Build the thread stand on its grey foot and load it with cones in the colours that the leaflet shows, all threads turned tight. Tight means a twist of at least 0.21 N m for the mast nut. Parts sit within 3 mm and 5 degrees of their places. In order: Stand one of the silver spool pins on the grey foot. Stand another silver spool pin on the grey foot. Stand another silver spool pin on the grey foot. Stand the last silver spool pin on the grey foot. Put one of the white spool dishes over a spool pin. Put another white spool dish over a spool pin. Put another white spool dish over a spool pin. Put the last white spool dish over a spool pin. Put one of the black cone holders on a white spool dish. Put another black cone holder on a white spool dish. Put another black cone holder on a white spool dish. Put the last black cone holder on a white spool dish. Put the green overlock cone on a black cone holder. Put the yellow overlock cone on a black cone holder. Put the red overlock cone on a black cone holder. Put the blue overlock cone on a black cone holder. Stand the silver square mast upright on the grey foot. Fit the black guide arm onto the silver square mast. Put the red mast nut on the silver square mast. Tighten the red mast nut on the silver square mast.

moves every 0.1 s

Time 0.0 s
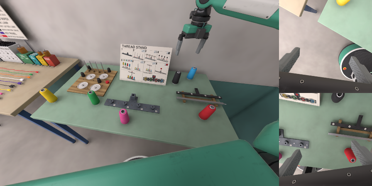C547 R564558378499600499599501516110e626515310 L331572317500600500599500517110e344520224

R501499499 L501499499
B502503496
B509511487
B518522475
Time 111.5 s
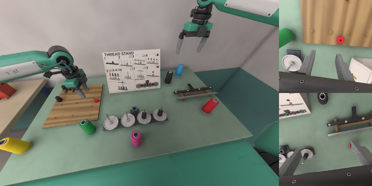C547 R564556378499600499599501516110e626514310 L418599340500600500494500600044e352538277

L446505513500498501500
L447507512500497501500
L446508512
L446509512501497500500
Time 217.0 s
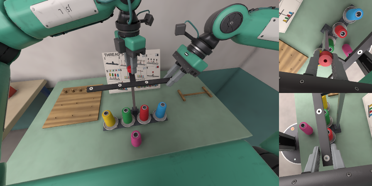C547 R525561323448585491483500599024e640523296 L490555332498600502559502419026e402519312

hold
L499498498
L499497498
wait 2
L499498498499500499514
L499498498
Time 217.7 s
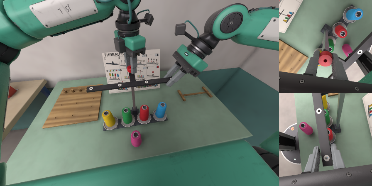C547 R525561323448585491483500599024e640523296 L490554332499600502559502419036e402519312

hold
hold
L499500499500488500500
L499500498500468500500e499488494
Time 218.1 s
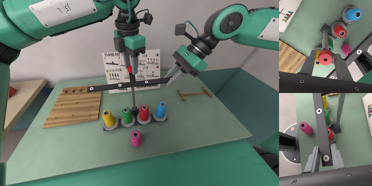C547 R525561323448585491483500599024e640523296 L490554332499600501564501423040e402519312

L500499498500452499500
L499499498500447499500
L499499499500446499500e499482491
L499499499500446499500
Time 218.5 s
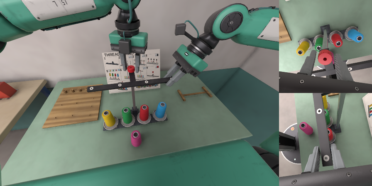C547 R525561323448585491483500599024e640523296 L490554332499600501599501485040e401512308

L499499499500446499500
L499499499500446499500e502482489
L499499499500446499500
L499498498501446499500
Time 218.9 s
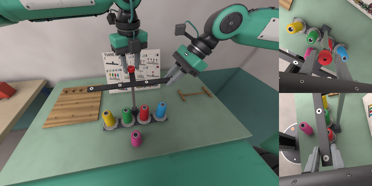C547 R525561323448585491483500599024e640523296 L490554332499600501581500559040e402504303

L499499498500446499500e504481488
L499499499500447499500
L500499499500447499500
L500499499500446499500e507480486
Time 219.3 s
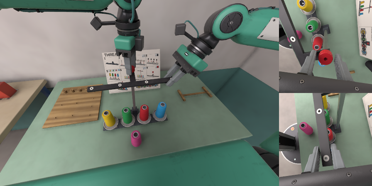C547 R525561323448585491483500599024e640523296 L490554332499600501516499599040e403496298

L499499498500446499500
L499499498500446499500
L499499498500446499500e511479484
L499499499500446500500
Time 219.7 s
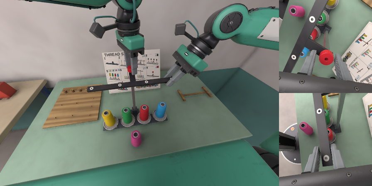C547 R525561323448585491483500599024e640523296 L490554332499600500442499581040e407487291

L500499499501446500500
L500500499501446499500e516480482
L499499499500446499500
L499498498500447499500
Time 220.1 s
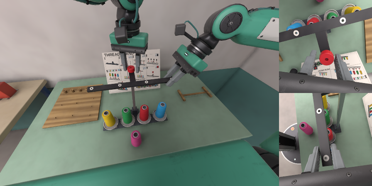C547 R525561323448585491483500599024e640523296 L490554332499600501401499516040e413478283

L499499499500446499500e521481479
L499499499500446499500e520484482
L499499499500446499500e510493492
L499499498500447499500e504498499
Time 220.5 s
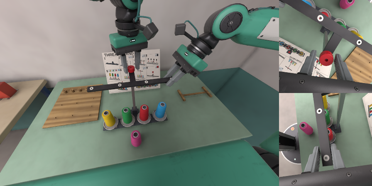C547 R525561323448585491483500599024e640523296 L490554332500600501414500450040e420471276

L498500499500447500500e501500502
L499499499500447500500e501501502
L500499499500458499500
L499499498500478499500
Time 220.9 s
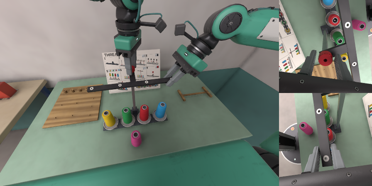C547 R525561323448585491483500599024e640523296 L490554332499600501472501404040e421471276

L499499498
R499499499
hold
hold
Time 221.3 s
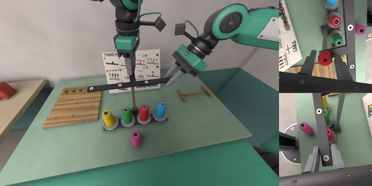C547 R525561323448585491483500599024e640523296 L490554332500600501483501402040e421470275

hold
L500500499
hold
hold
hold
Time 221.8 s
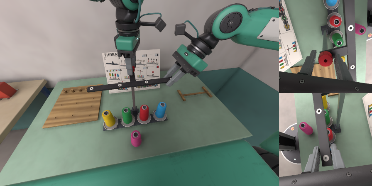C547 R525561323448585491483500599024e640523296 L490554332500600501482501402040e421471275

L499499498500500500460
hold
hold
hold
L499499499500503500500
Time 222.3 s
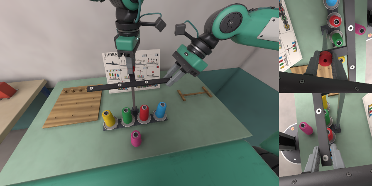C547 R525561323448585491483500599024e640523296 L490554332500600501482501402026e421470275

L499499499500522501500
L499499499500543501500
L498499499500554501500
L498499498500556500500
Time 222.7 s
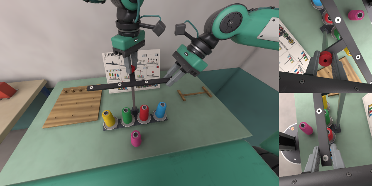C547 R525561323448585491483500599024e640523296 L490554332499600501445500417026e415476282

L499499498501556500500
L500499498501555500500
L500499499500556500500
L499499499500556500500e488522519
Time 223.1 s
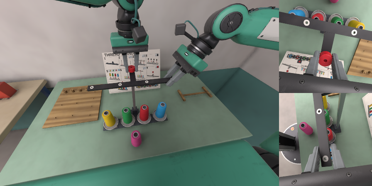C547 R525561323448585491483500599024e640523296 L490554332499600501400499492026e408486291

L499499499500556500500
L500499498500556500500
L500499498500555500500
L499499498500555500500e493522516
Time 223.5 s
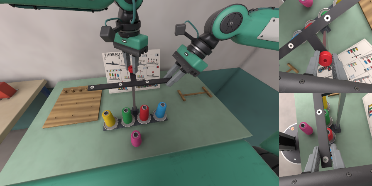C547 R525561323448585491483500599024e640523296 L490554332498600501426498567026e404495298

L499499498499555500500
L499499498499556500500
L500499498499557500500e497523514
L499499498499556500500
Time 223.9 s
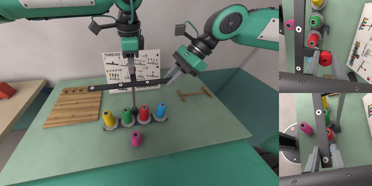C547 R525561323448585491483500599024e640523296 L490554332499600501497499600026e402503303

L500499498499556500500
L499499498499555500500e499521512
L499499498499556500500
L499499497500556501500
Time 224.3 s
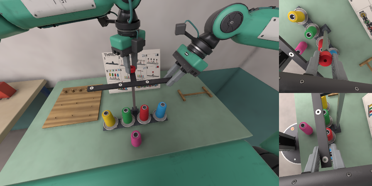C547 R525561323448585491483500599024e640523295 L490554332499600501563500577026e401512308

L500499497500556501500e502519511
L500499498499556501500
L499499497500555501500e501505503
L499499497500556501500e500502501
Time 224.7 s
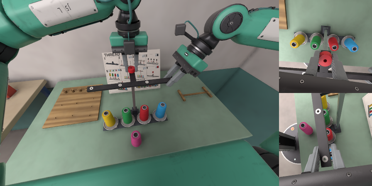C547 R525561323448585491483500599024e640523295 L490554332499600501600501498026e402518311

L499499497500557501500e500500500
L499499498499553501500e501500500
L499499498499534500500
L499499497500513500500
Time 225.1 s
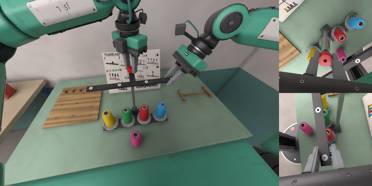C547 R525561323448585491483500599024e640523296 L490554332499600501576502435026e401518311

hold
hold
L500499498499499500514
hold
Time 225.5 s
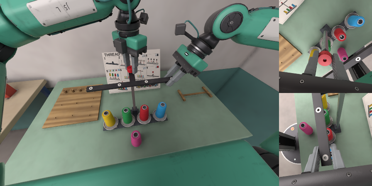C547 R525561323448585491483500599024e640523296 L490554332499600502574502433029e401518311

hold
L499500499500500500500
L499499499500497500500
L499499499500478500500
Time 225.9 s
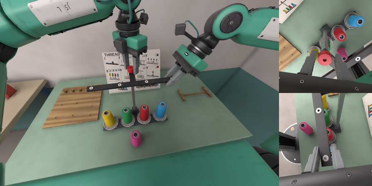C547 R525561323448585491483500599024e640523296 L490554332499600501576501434040e402518311

L499499498500458499500e498486493
L499499498500448499500
L499499498500445499500
L499499499500446499500e500482490
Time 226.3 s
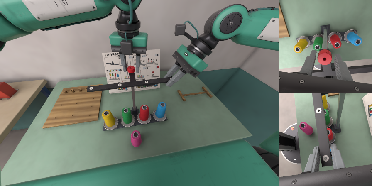C547 R525561323448585491483500599024e640523296 L490555332499600501600501497040e401512308

L499499499500445499500
L499499499500445499500
L499499499500445499500e502481488
L499499499501445499500
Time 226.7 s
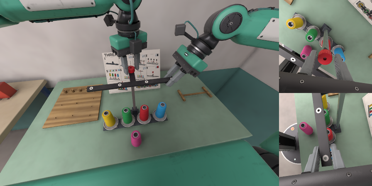C547 R525561323448585491483500599024e640523296 L490555332499600500572500569040e402503303

L500499499501446499500
L500499498500446499500e505480487
L499499499500445499500
L499498499500445499500e507478484
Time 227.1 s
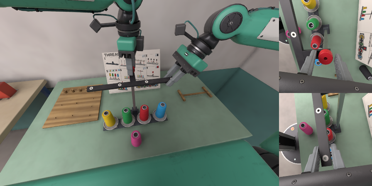C547 R525561323448585491483500599024e640523296 L490555332499600501502499600040e404494297

L499499499500446499500
L499499498500446499500
L499499498500446499500e511479483
L499499499501445499500
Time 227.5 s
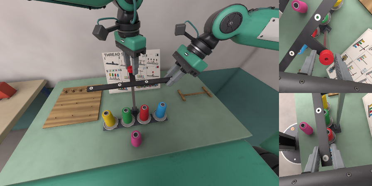C547 R525561323448585491483500599024e640523296 L490555332499600501430499572040e408485290

L500499499501445499500
L500499498500446499500e517480482
L499499499500450499500
L499499499500468500500
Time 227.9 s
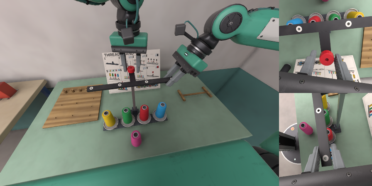C547 R525561323448585491483500599024e640523296 L490555332499600501400499502040e414477282

L499499499500487500500
hold
hold
L499499498500501500460
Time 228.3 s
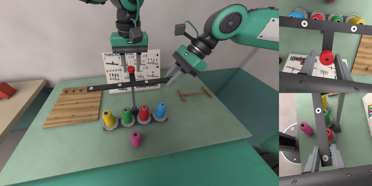C547 R525561323448585491483500599024e640523296 L490555332499600501400499491040e415476281

hold
hold
hold
L499499499500503500500
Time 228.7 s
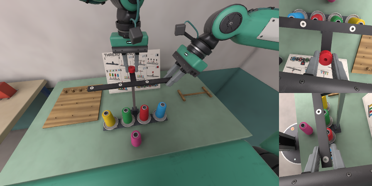C547 R525561323448585491483500599024e640523296 L490554332499600501400499492026e415476281

R499499500 L499499499500522500500
L499499499500543500500e486517517
R498499501 L499499499500554500500
R498499501 L499499498500556500500
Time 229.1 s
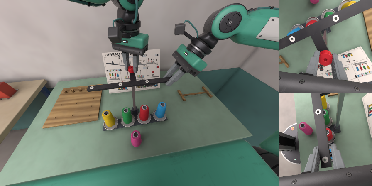C547 R525561324448585491483500599024e640522296 L490554332499600501413499550026e411481287

R499499501 L499499498501556500500e486523520
R499500501 L499499498500556500500
L500499498500555500500
L500499499500556500500e491523518
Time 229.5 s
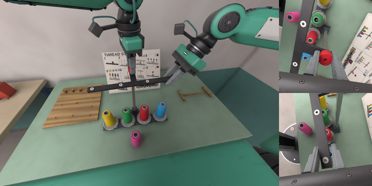C547 R525561324448585491483500599024e640522296 L490554332499600501477498597026e405491294

L500499499500557500500
L500499498500556500500
L499499498500557500500e494523516
L499499498499556500500
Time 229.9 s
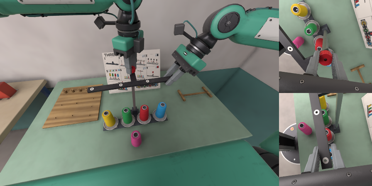C547 R525561324448585491483500599024e640523296 L490555332499600502555499583026e402500301

L499499498499556500500
L499499498500555501500e498522513
L499499498500556501500
L500499498500556501500e500519511
